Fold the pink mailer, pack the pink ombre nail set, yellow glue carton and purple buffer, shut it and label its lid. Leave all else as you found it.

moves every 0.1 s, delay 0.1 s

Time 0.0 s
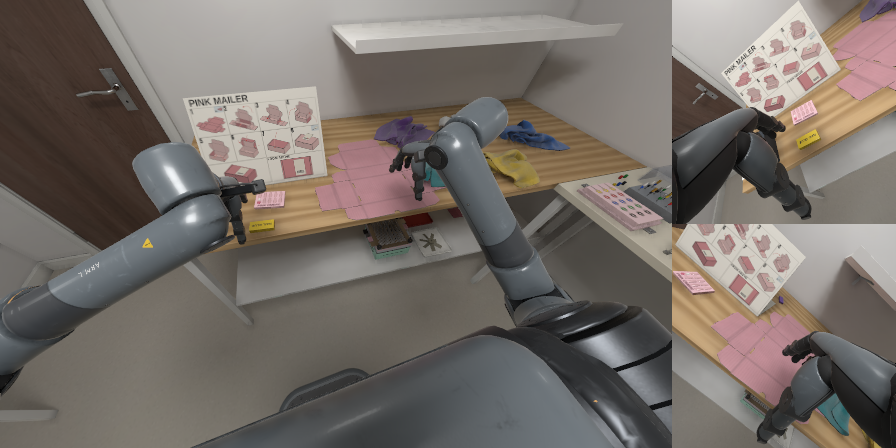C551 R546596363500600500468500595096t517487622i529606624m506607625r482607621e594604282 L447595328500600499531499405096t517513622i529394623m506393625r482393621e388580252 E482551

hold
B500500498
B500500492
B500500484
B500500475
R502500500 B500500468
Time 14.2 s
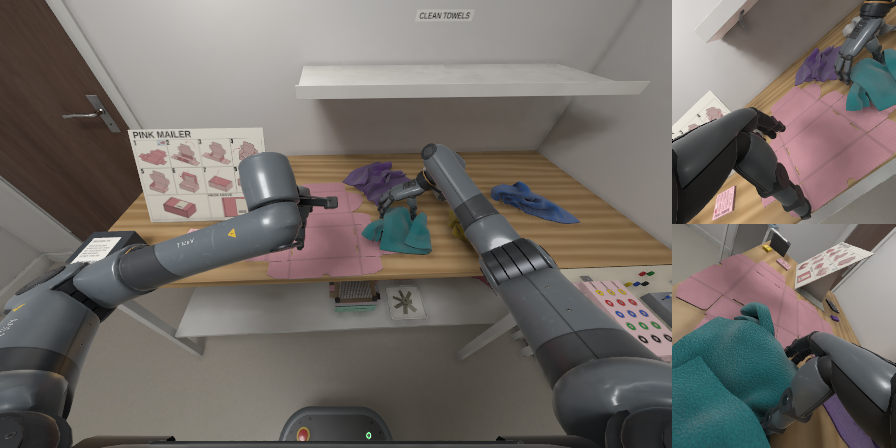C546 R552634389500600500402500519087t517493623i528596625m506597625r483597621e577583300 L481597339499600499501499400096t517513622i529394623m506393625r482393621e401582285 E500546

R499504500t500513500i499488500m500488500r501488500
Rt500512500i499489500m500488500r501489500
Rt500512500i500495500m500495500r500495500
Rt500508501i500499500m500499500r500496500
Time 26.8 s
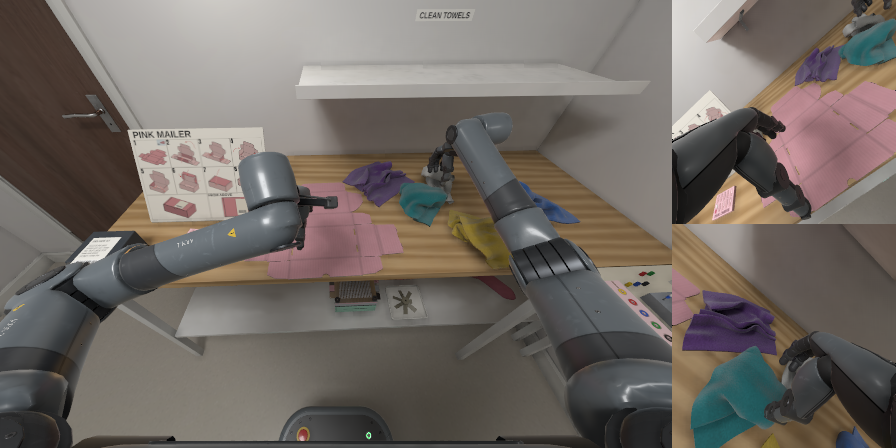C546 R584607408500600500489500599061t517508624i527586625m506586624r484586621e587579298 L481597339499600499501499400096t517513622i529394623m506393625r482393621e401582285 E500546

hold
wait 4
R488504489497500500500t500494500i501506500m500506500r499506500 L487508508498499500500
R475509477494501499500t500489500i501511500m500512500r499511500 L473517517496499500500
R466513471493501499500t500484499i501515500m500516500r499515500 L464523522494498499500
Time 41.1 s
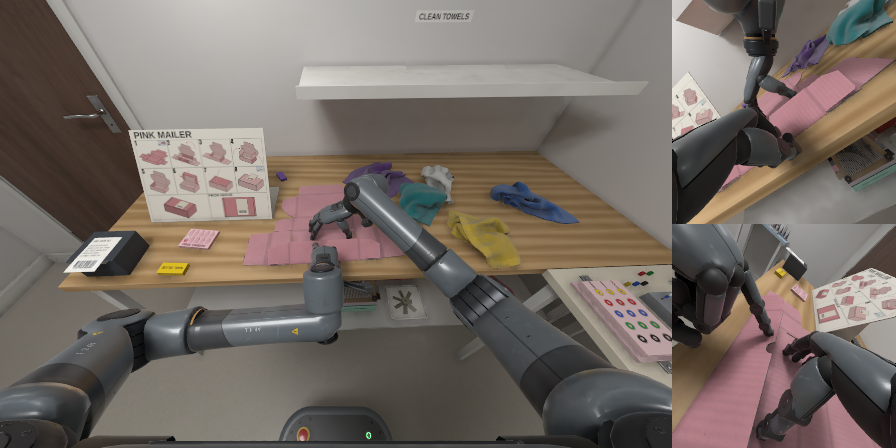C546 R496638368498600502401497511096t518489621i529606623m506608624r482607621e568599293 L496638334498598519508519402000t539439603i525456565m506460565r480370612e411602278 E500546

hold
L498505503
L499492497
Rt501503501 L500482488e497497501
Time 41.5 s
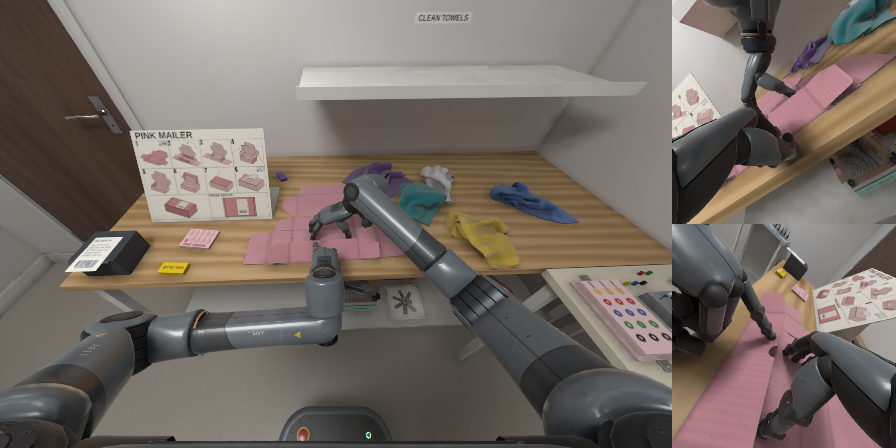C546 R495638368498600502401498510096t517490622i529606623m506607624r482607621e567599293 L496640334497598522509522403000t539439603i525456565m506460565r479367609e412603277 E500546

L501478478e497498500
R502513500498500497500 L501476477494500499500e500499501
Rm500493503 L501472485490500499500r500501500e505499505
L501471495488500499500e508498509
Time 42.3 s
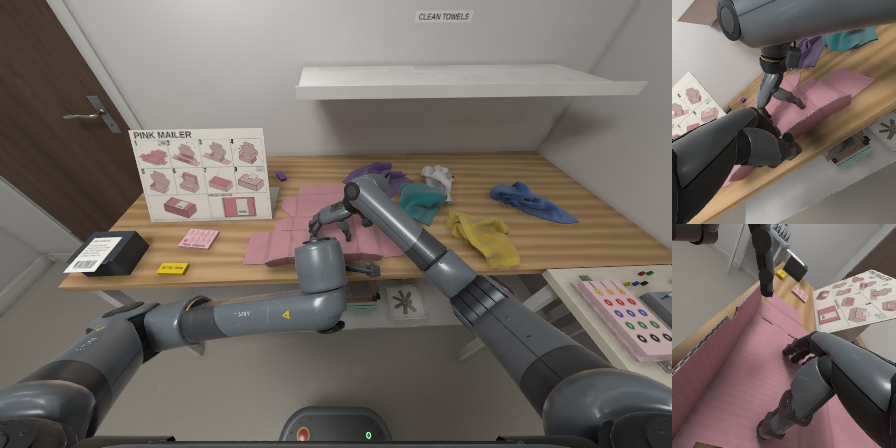C546 R495638367497600502401497510096t518489622i529606623m506606625r482607621e567599293 L496620324500600501509501400000t539439603i525456565m506460565r480370611e414602281 E500546

L499501502
hold
hold
Rm500494501
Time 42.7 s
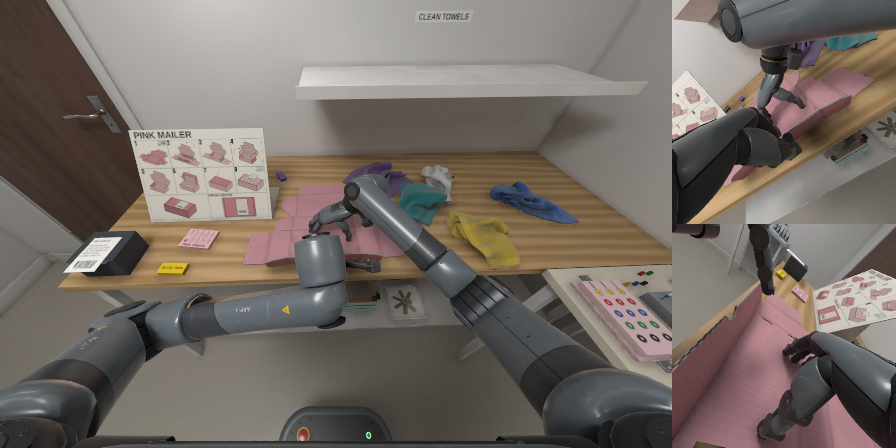C546 R495638367497600502401497510096t518490621i529606623m506607625r482607621e567599293 L496619324500600500509500400000t539439603i525456565m506460565r480370612e415602281 E500546

L499502504
Rt498502500 L499503504
hold
Rt498503501
Rm500495502
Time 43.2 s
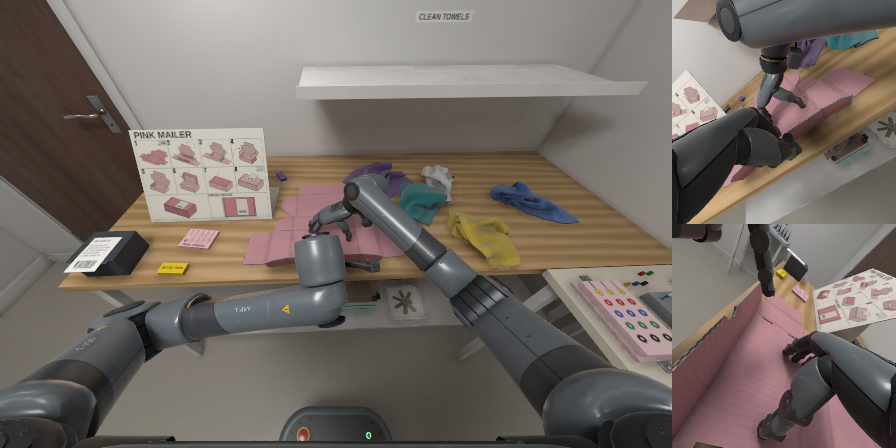C546 R495638367497600502401497510096t518489621i529606623m506606624r482607621e567599293 L496620324500600500509500400000t539439603i525456565m506460565r480371612e415602281 E500546

hold
hold
hold
L500501503
hold
Rm500496502
L500501502
hold
hold
hold
Rm500496502
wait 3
Rm500497502
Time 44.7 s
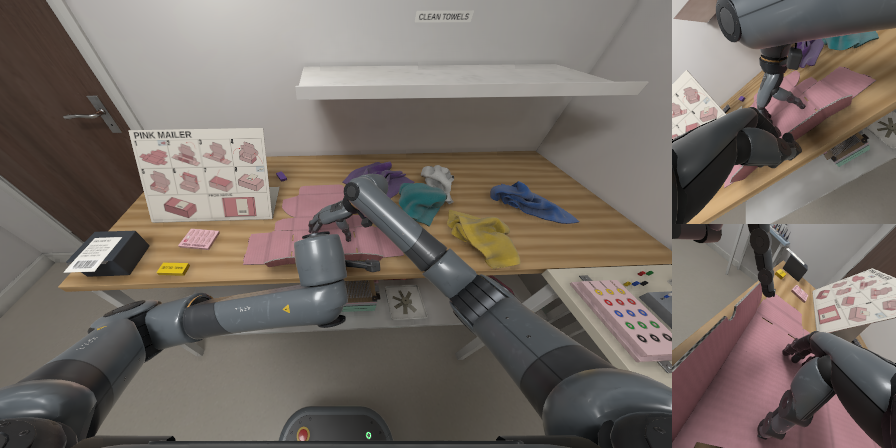C546 R495638367497600502401497510096t517490622i529606623m506607625r482607621e567599293 L496620324500600500509500400000t539439603i525456565m506460565r480371612e415602281 E500546

hold
hold
hold
hold
hold
hold
hold
hold
hold
hold
hold
hold
hold
Rm500498501
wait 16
Rm500498501
hold
hold
hold
hold
hold
hold
Rm500498502
hold
hold
hold
hold
hold
hold
hold
hold
hold
hold
Rm500499501
hold
Rt499502500
hold
hold
hold
hold
hold
hold
hold
hold
hold
hold
Rm500498501 Lr499495495
Lr501505503
Lr501506504
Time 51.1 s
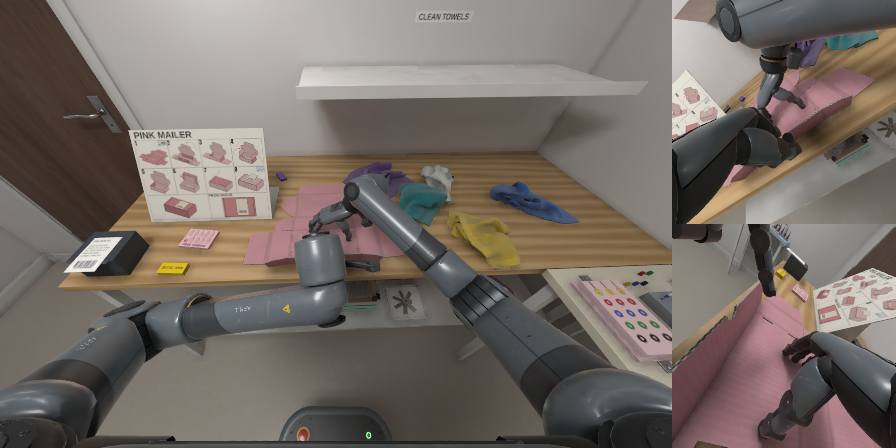C546 R495638367498600502401498510096t517490622i529606623m506607624r482607621e567599293 L496620324500600500509500400000t539439603i525456565m506460565r480370611e415602281 E500546

Rm500498502 Lr500504503
hold
hold
Lr500501500
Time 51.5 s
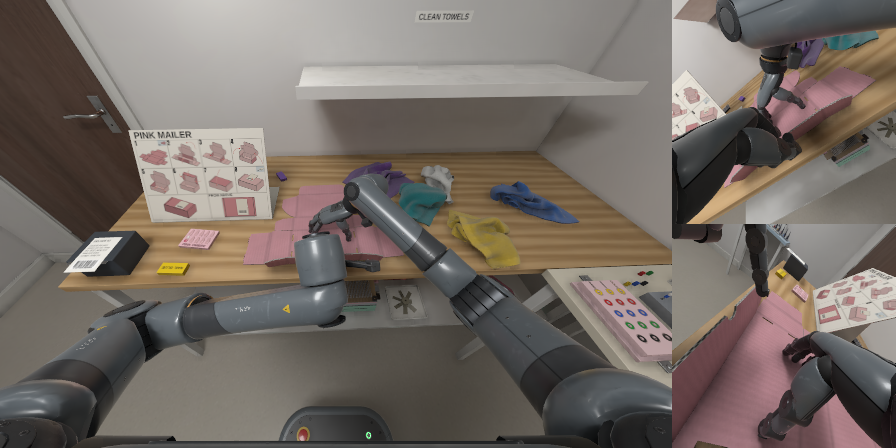C546 R495638367498600502401497510096t517490622i529606623m506607625r482607621e567599293 L496620324500600500509500400000t539439603i525456565m506460565r480376616e415602281 E500546

Lr500501501
Lr500503501
Lr500505502
hold
Lr501506502
Lr501506502
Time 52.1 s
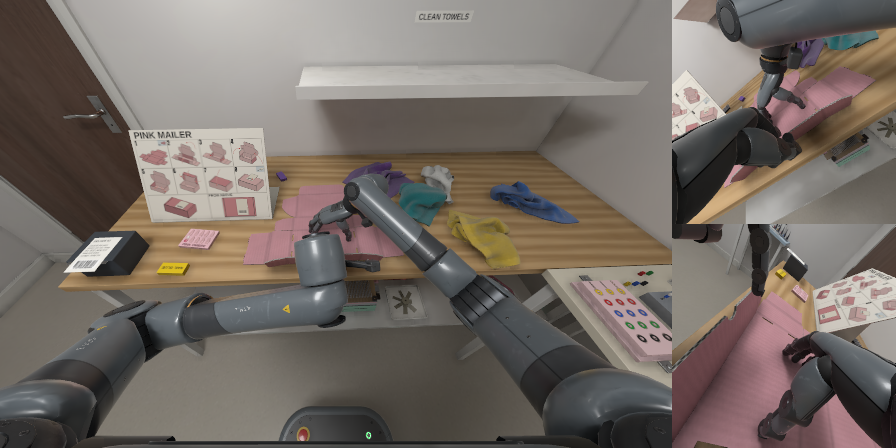C546 R495638367497600502401497510096t517490622i529606623m506607625r482607621e567599293 L496620324500600500509500400000t539439603i525456565m506460565r481382618e415602281 E500546

Lr501507502
Lr501506502
Rm500497501 Lr501506501
hold
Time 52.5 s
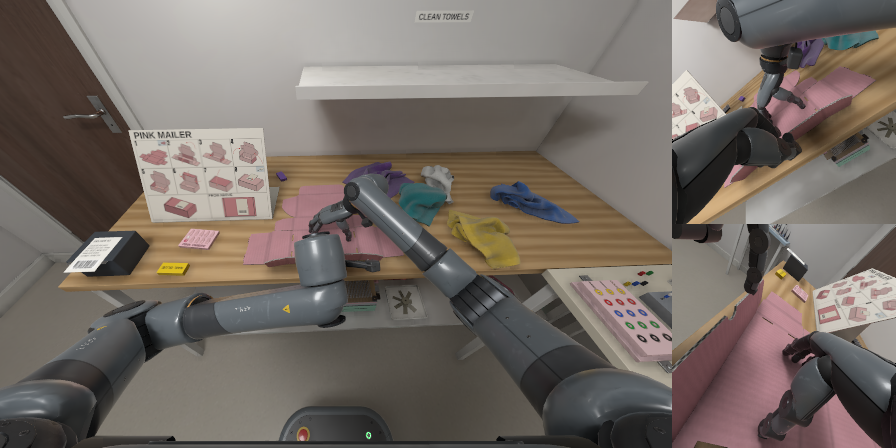C546 R495638367497600502401497510096t517490622i529606623m506607625r482607621e567599293 L496620324500600500509500400000t539439603i525456565m506460565r482390621e415602281 E500546

Lr500502500
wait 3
Rt500502500
hold
Rm500497502
hold
hold
Rm500497502
hold
hold
Rt499502501
hold
hold
R502497500t499511504i499492502m500496501r500497500 L502499502498503498500
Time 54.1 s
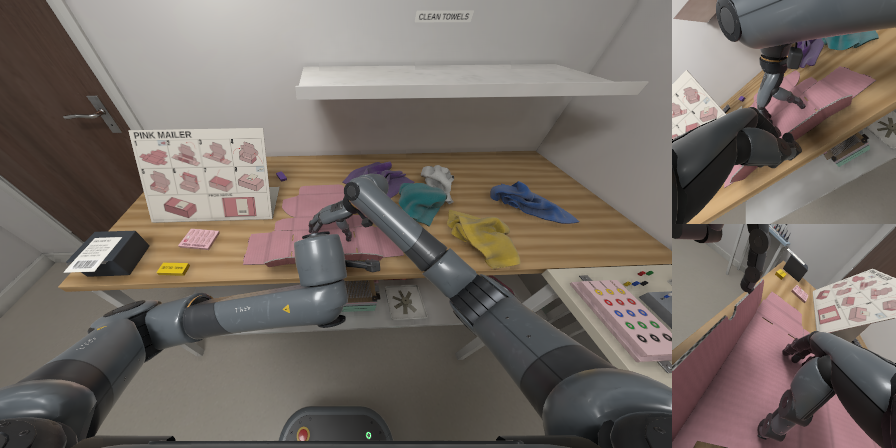C546 R495638367497600502401497510096t517490622i529606623m506607625r482607621e567599293 L496620324500600500509500400000t539439603i525456565m506460565r482393621e415602281 E500546

R502480500t499516502i499487501m500491500r501492500 L503497502497505495500
R501462500498502499500t500515501i499485501m500488499r501489500 L504495502497506493500
R501457497498506500500t500507499i499488500m500491499r501489500 L505493499497507492500
R502470494498510501500t500506499i499488500m500489500r501489500 L503493498496507492500
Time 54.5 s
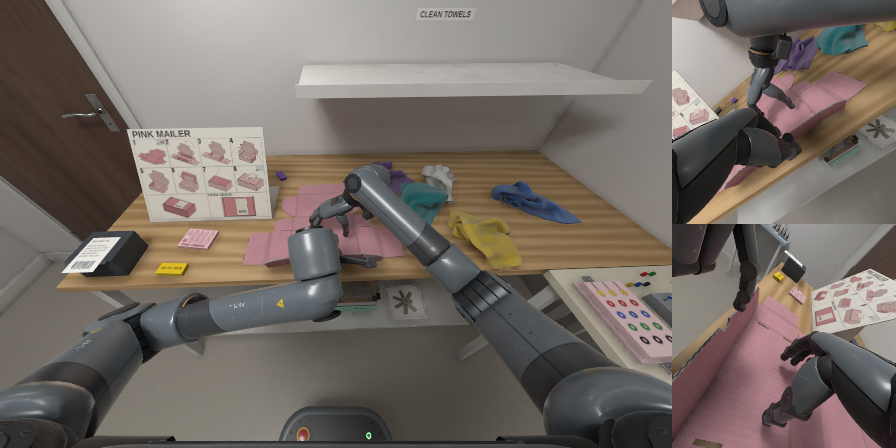C546 R496630366499600499401499511075t517504625i528593625m506598625r483599621e569597293 L498618324506600497503496400000t539439603i525456565m506460565r482393621e414602278 E500546

R503487493497514503500t500509499i499488500m500488500r501489500 L499494500496507493500
R504497493496517503500t500512500i499488500m500488500r501489500 L494495502496507492500
R503498492496517503500t500511500i500495500m500488500r501488500 L489495501496507492500
R503498491496517503500t500502500i500495500m500489500r501488500 L484496500496507492500
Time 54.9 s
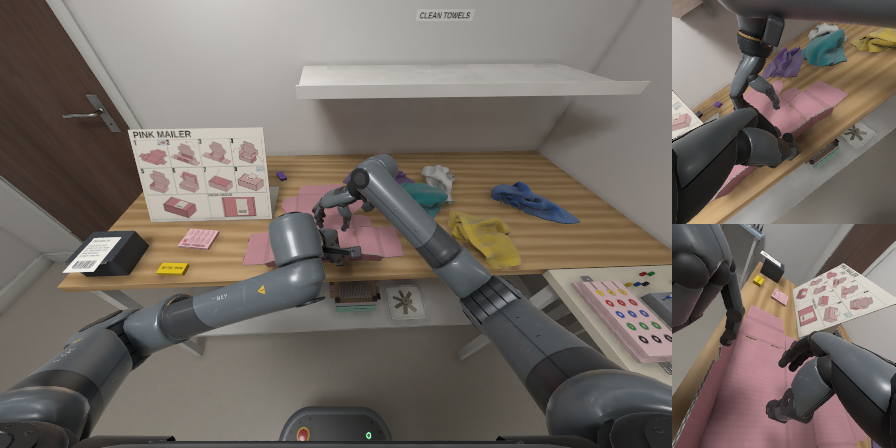C546 R497621363495600496405497531051t517514623i526578625m506584625r484585621e572599291 L498616324517598489491491401000t539439603i525456565m506460565r482393621e409602275 E500546

R503498491497517503500t500501500m500495500r500495500 L480496500496507492500
R504498491497517504500t500498500i500499500m500500499r500496500 L476496501495507493500
R505498490496517504500t501515498i499492499m500497499 L474495502496507493500e477492478
R506499486496517503500t500501500i500499500m500497500 L472495501496507492500e477491476
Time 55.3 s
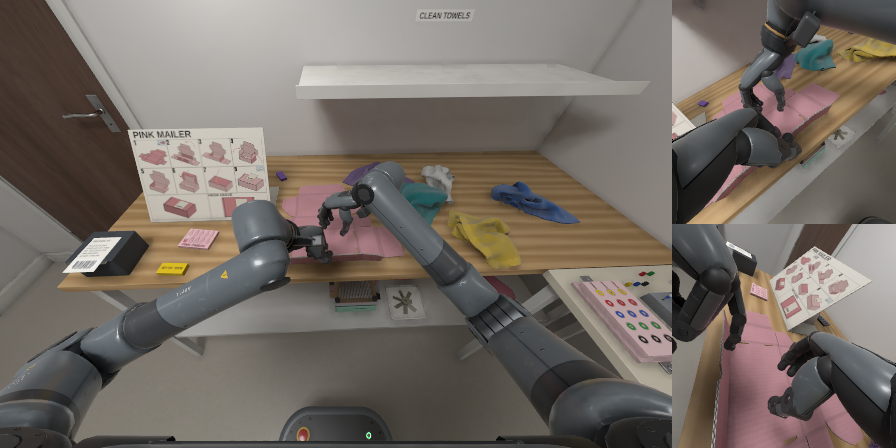C546 R498620359489599493416494554041t517518624i526574625m506576624r485575621e575605284 L490614324526594481479486403000t539439603i525456565m506460565r482393621e400601266 E500546

R507498482497517503500t500505499i500496499m500498500 L471496500496507492500
R510498478497517503500t500495501i500503501m500499501 L470497499496506492500
R512498476496517503500i500502500 L469498499496506492500
R510499480496516503500 L469499498496507493500
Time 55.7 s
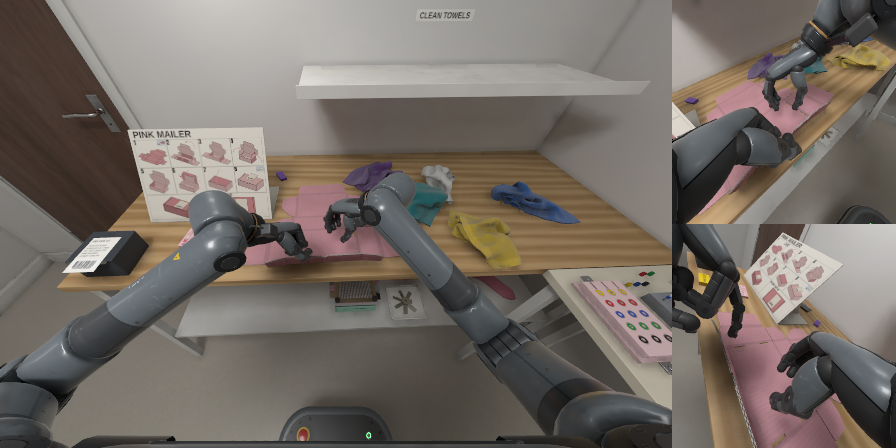C546 R502619352481598492433494574032t517523623i526571624m506573624r485574621e578611275 L478611323535589472467484407000t539439603i525456565m506460565r482393621e392597255 E500546

R507500486496516503500t500499500i500501500 L469500496496507493500
R505501490496517503500 L469502494495507493500
R503501491496517503500 L469504491495507493500
R503500492496517503500 L470504490496506493500
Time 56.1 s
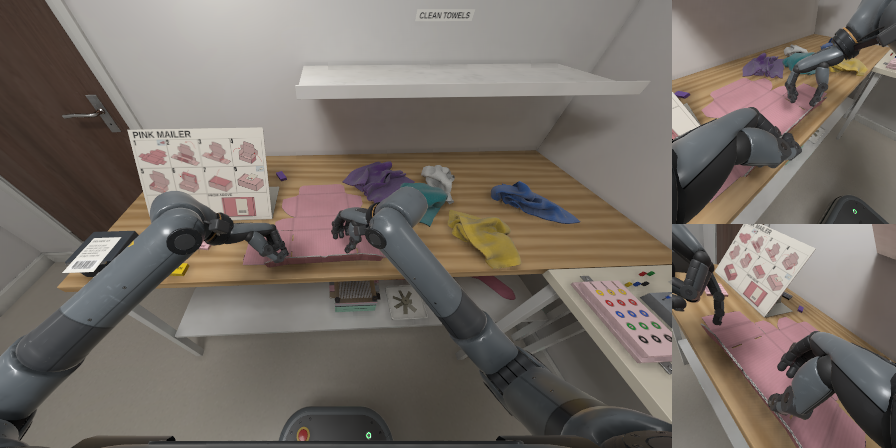C546 R505619345474596492455496589036t517521624i526573625m506573625r485574621e578616266 L465611321542583463456482412000t539439603i525456565m506460565r482393621e387595246 E500546

R503500493497516503500 L472505489497506494500
R503501494497514503500 L477505491497505495500
R502501495497512503500 L484504494497504496500
R501500497498507501500 L491502497
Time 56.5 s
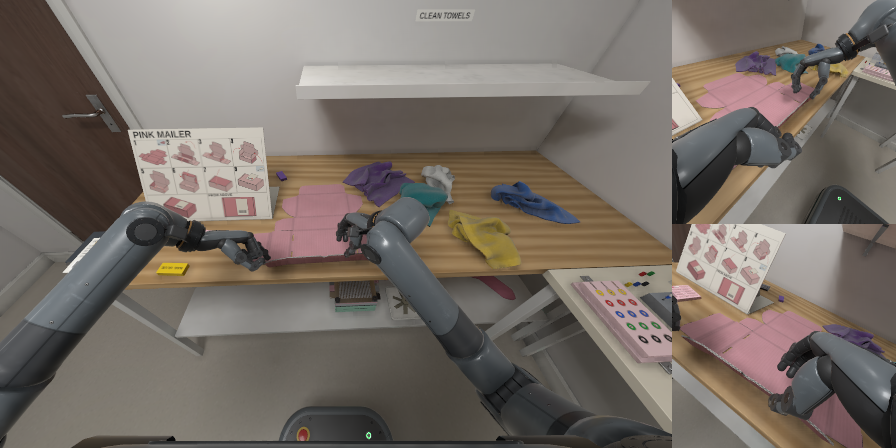C546 R506619342468594494477499597036t517521624i526573625m506573625r485574621e576620260 L454613317546577455447483417000t539439603i525456565m506460565r482393621e386595238 E500546

hold
R500500500500500500500
hold
hold
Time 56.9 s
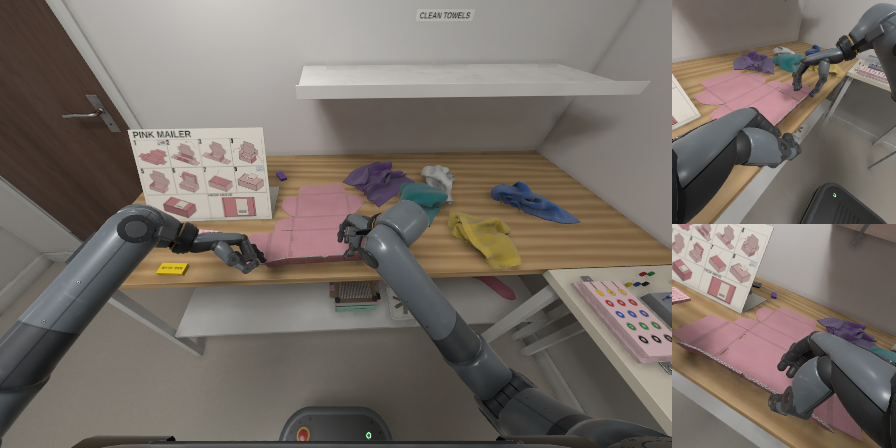C546 R506619341466594494484500599036t517521624i526573625m506573625r485574621e574620259 L451613316546575453445483418000t539439603i525456565m506460565r482393621e386595237 E500546

hold
L500499498
L501499497
hold
hold
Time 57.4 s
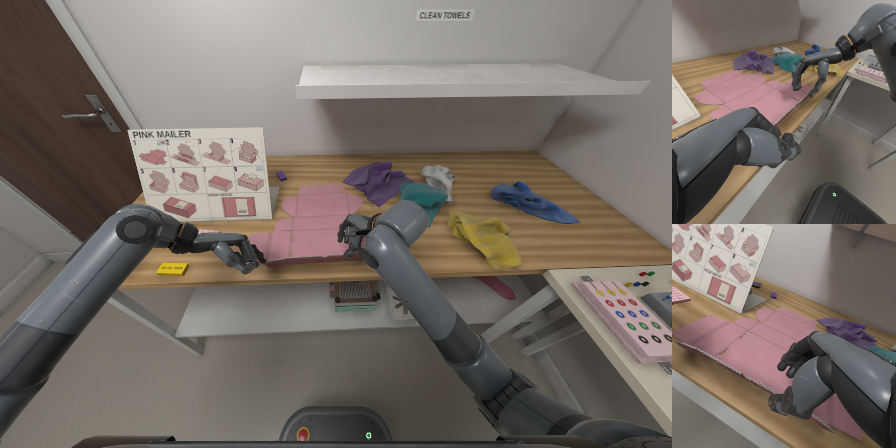C546 R506619341466594494484500599036t517521624i526573625m506573625r485574621e575620259 L451613315546575453445483418000t539439603i525456565m506460565r482393621e386595236 E500546

R499509500
R499518500
R499520500
R499517500
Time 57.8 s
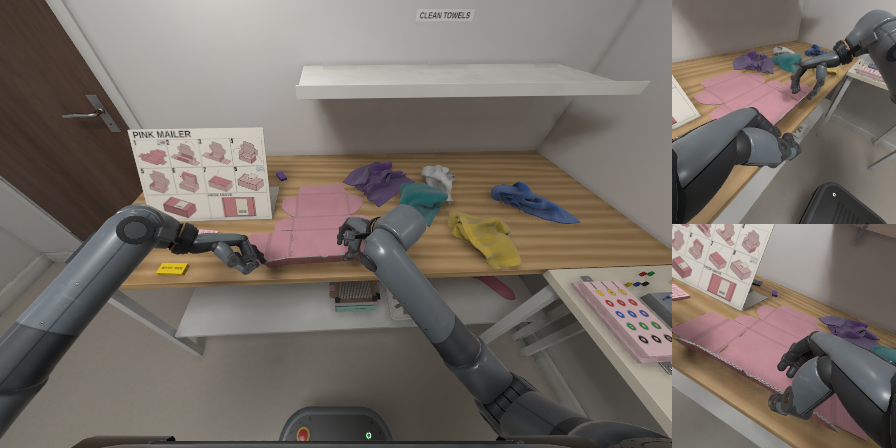C546 R506622341466594494484500599036t517521624i526573625m506573625r485574621e575621257 L452613315546575453445483418000t539439603i525456565m506460565r482393621e386595236 E500546

R500511500
R500504500
hold
hold
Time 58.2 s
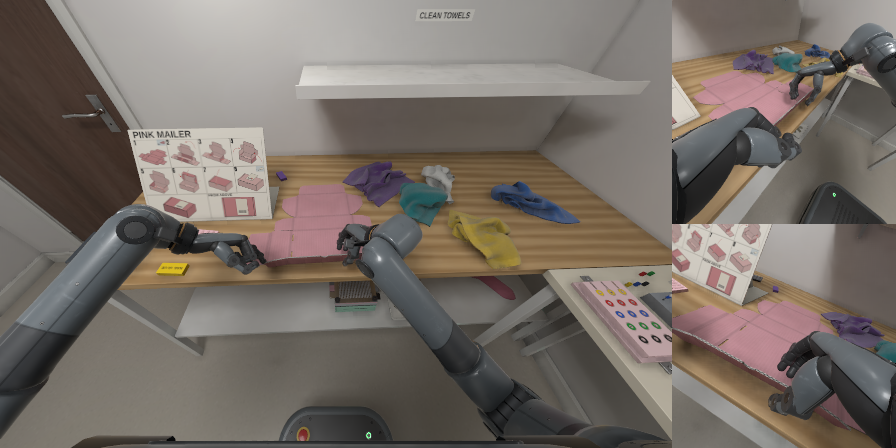C546 R506627341466594494484500599036t517521624i526573625m506573625r485574621e575622255 L451613315546575453445483418000t539439603i525456565m506460565r482393621e386595236 E500546

Rt500505500i500495500m500494500r501494500
hold
Rt500505500i499495500m500494500r501494500
Rt500504500i499495500m500494500r501494500
Rt500504500i499495500m500494500r501494500
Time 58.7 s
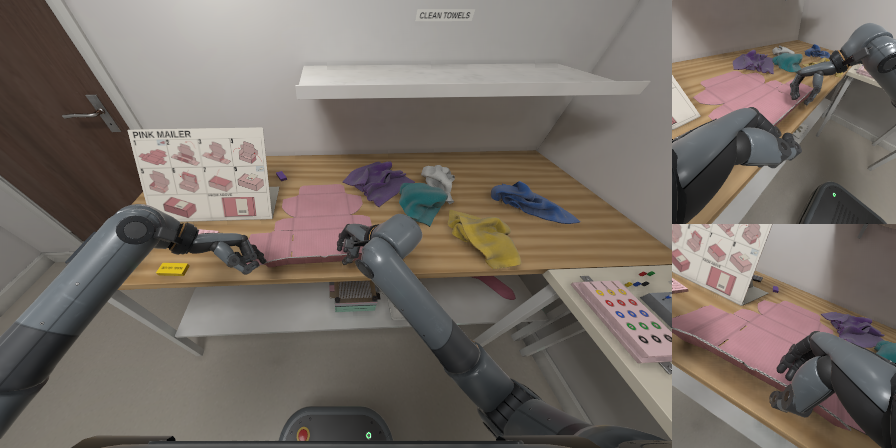C546 R506627341466594494484500599026t517525624i525568625m506567625r486568621e575622255 L452613315546575453445483418000t539439603i525456565m506460565r482393621e386595236 E500546

Rt500504500i499494500m500494500r501494500
Rt500505500i499494500m500494500r501494500
Rt500505500i499494500m500494500r501494500
Rt500505500i499494500m500494500r501494499
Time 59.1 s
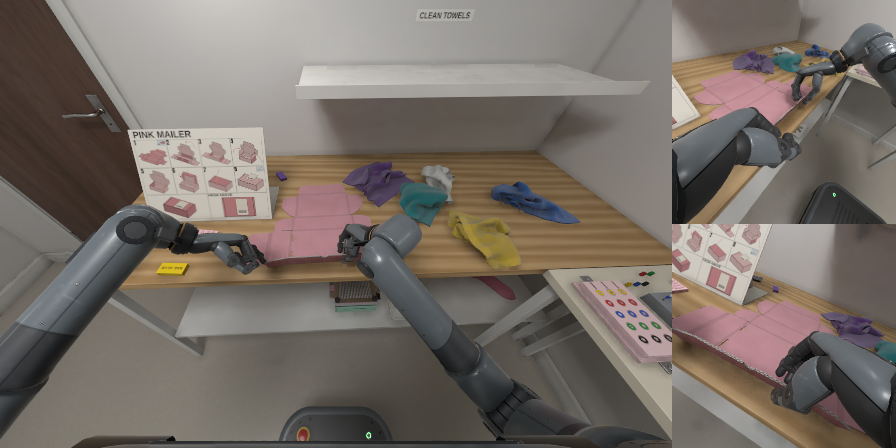C546 R506627341466594494484500599015t517530624i525562625m506560625r486561621e575622255 L452613315546575453445483418000t539439603i525456565m506460565r482393621e386595236 E500546

Rt500505500i499494500m500494500r501494499
Rt500505500i499494500r500495500
Ri500495499m500498499
Rt501510497i500495498m500496498r501494500
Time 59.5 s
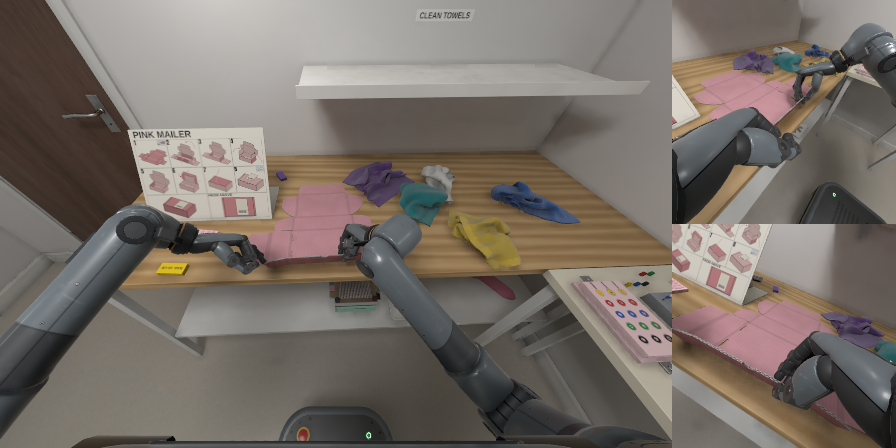C546 R506627341466594494484500599003t517535624i524555625m506554626r487553621e575622255 L451613315546575453445483418000t539439603i525456565m506460565r482393621e386595236 E500546

Rt502519492i499491495m500493496r500497498
Rt503526488i499488494m500491495r500495498
Rr500495498
R500501502t503524490i499487495m500491496r500496498
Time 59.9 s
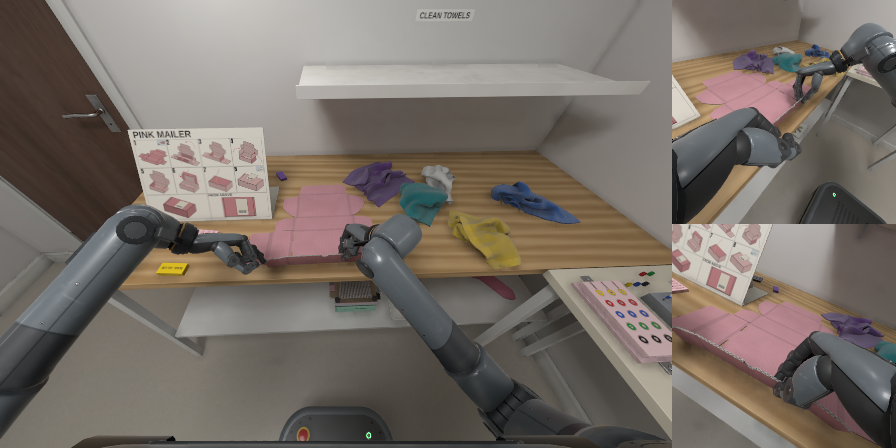C546 R506627341466594494483500599000t517537623i524552624m506552625r487551621e575622255 L452613315546575453445483418000t539439603i525456565m506460565r482393621e386595236 E500546

R500503507
R500504509m500492496r500496498
Rr500498499
hold
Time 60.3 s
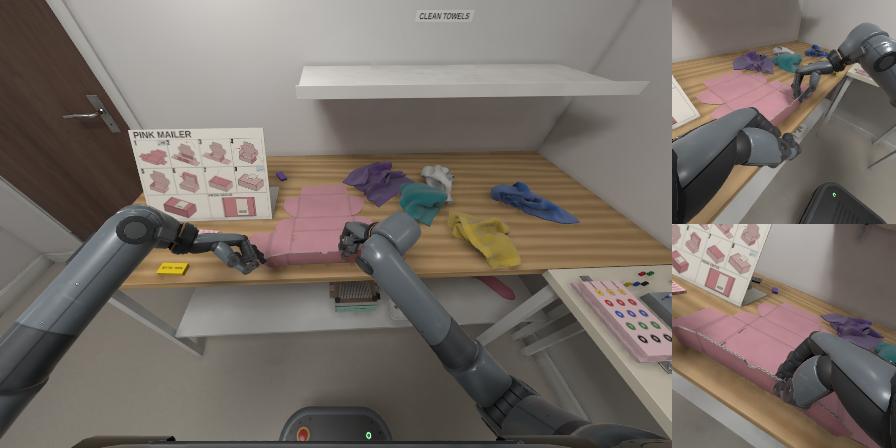C546 R505627344466594495483500599000t517537623i524552624m506551624r487550620e575621257 L451613315546575453445483418000t539439603i525456565m506460565r482393621e386595237 E500546

hold
L504512500500501500500
L509524501
L510527505500498500500
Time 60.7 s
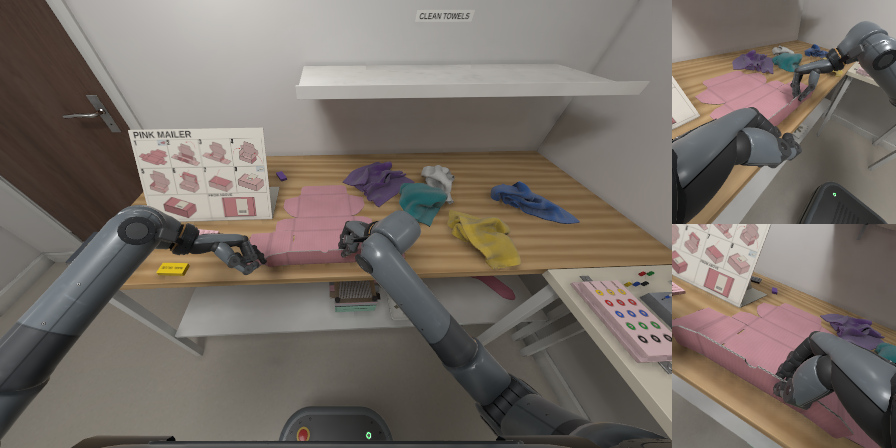C546 R506627344466594495484500599000t517538623i524552624m506551624r487550620e575621257 L452615315546575453445483418000t539439603i525456565m506460565r482393621e386596236 E500546

L508523511500494500500
L503513517500489500500
L499505522500485500500
L501501522500483500500
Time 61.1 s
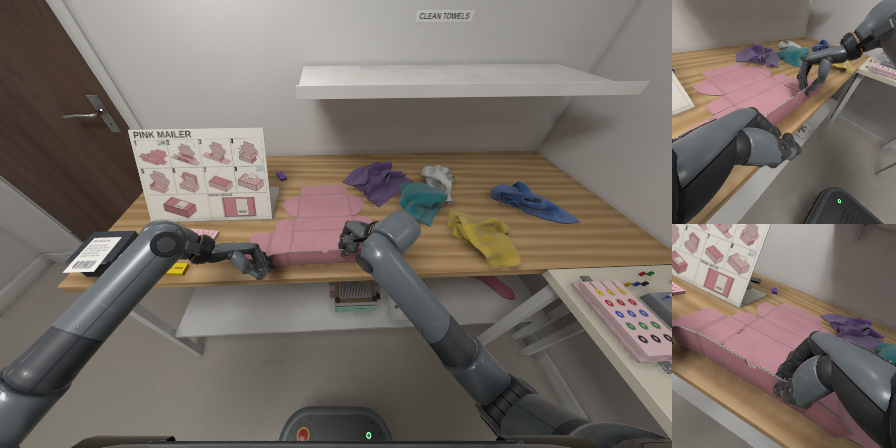C546 R505627344466594495484500599000t517538623i524552624m506551624r487550620e575621257 L455624319550575457452483414000t539439603i525456565m506460565r482393621e388599236 E500546

L505500520500482500500r500499500
L509500519500482501500
L513500519501482501500r500497499
L518499520501484500500
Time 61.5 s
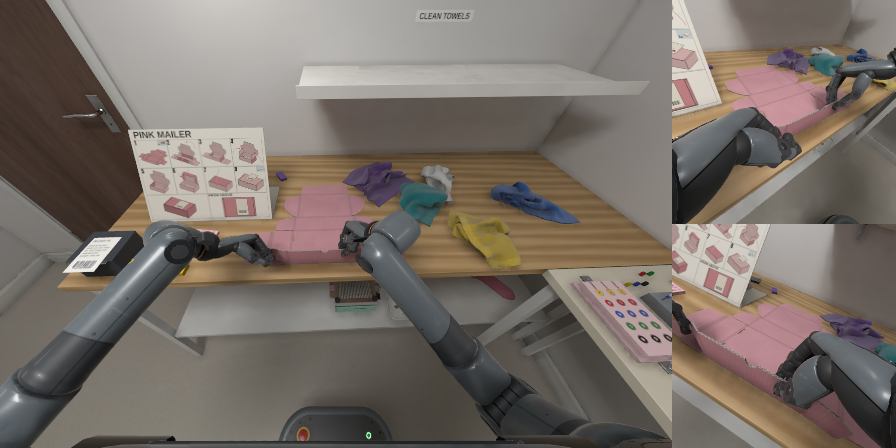C546 R506627344466594495484500599000t517538623i524552624m506551624r487550620e575621257 L457624329559575471476482405000t539439603i525456565m506460565r482394621e390601237 E500546

L523499520500486500500r500496498
L529498518497491503500
L533497514494497507500
L536496506492501509500r500499500
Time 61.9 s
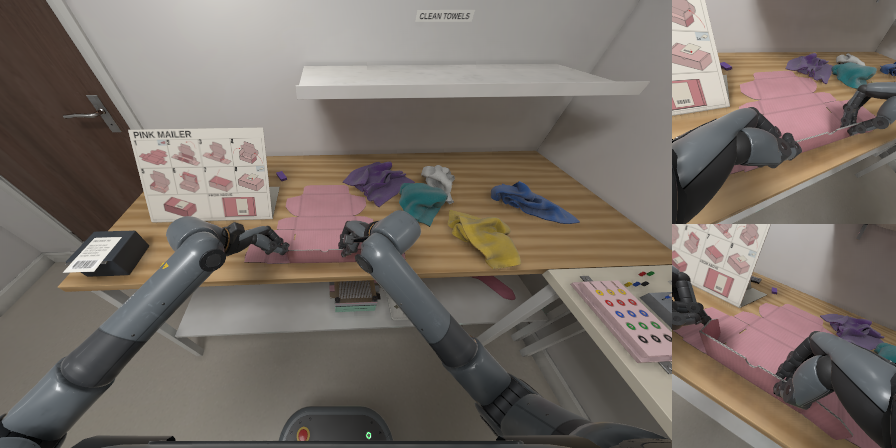C546 R506627344466594495484500599000t517538623i524552625m506551624r487550620e575621257 L467624337562576482495480402000t539439603i525456565m506460565r482392620e395605244 E500546

L535497497491502509500r500502501
L530498488493502508500r501505502
R500504500 L521498484495502505500r501507503
R500501500 L505496491500502497500r501508503
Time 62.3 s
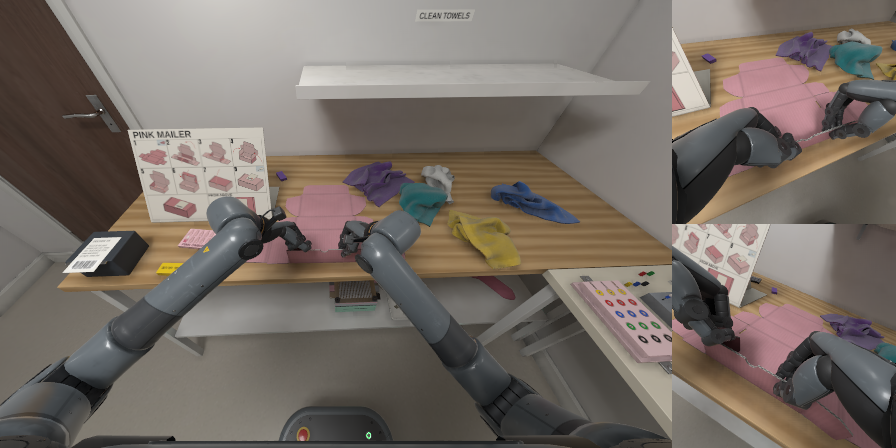C546 R505627344466594495484500599000t517538623i524552624m506551624r487550620e575621257 L480623336551581472498469405000t539439603i525456565m506460565r482391620e400605259 E500546

R500498500 L489493502505502489500r501507502
R499495500 L478492508508501485500r500503501
R499491500 L475490510509501485500r500498499
R500490500 L471487518507501489500r499492496
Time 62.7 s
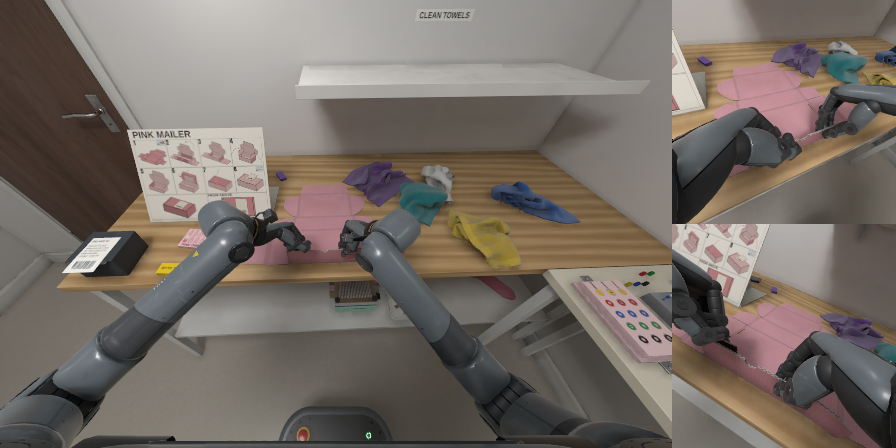C546 R505626344466594494484500599000t517538623i524552624m506551624r487550620e574621257 L478620335560576475492474404000t539439603i525456565m506460565r483399623e398606252 E500546

R500491500 L467486528504501493500r499493497
R501491501 L465488535502500496500r500497499
R501491501 L464491537
R500491500 L465499537
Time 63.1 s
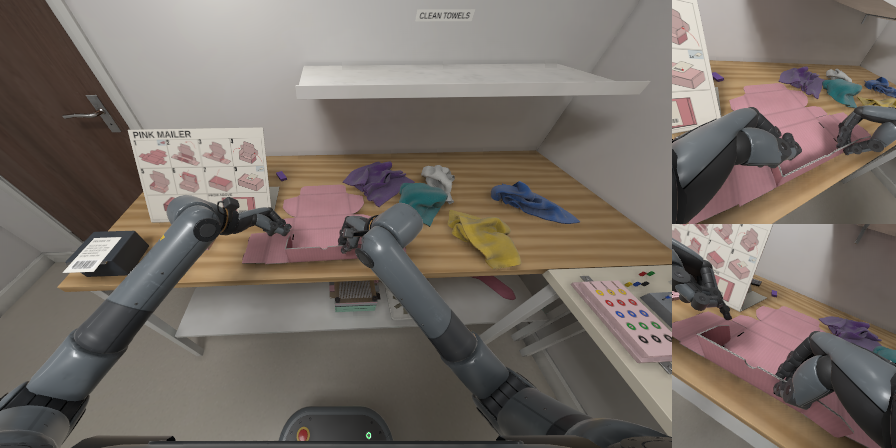C546 R505622344466594494484500599000t517538623i524552625m506551624r487550620e574620259 L465614346569570479488483402000t539439603i525456565m506460565r482391620e396604252 E500546

R499491499 L466508536
R500491500 L470518533
R500491500 L477526528
R500492500i499487494m500494497r500497499 L491531517
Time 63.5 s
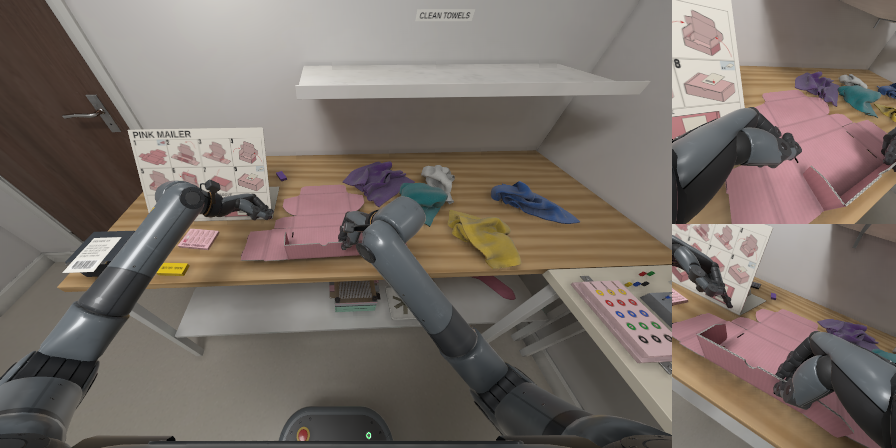C546 R506618344466594494484500599000t517538623i524552625m506551624r487550620e573620261 L450617362569569479488482402000t539439603i525456565m506460565r482392621e396600261 E500546

R501492500 L504532507
R501492499 L515522501
L521510500
R500511500 L517502500
